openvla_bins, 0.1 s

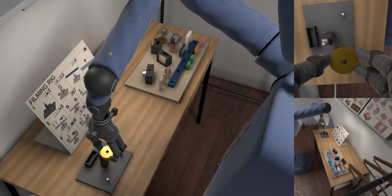R -145 190 1158, 0 68 74, 86 38 -35, 40, tips 0 -32 176, 15 32 178, -15 30 178. Base. Camera 1156, 0 -68 -73

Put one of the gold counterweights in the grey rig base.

126 144 135 129 126 128 43 128 128 128 128 128 128 128 128 128 128 128 128
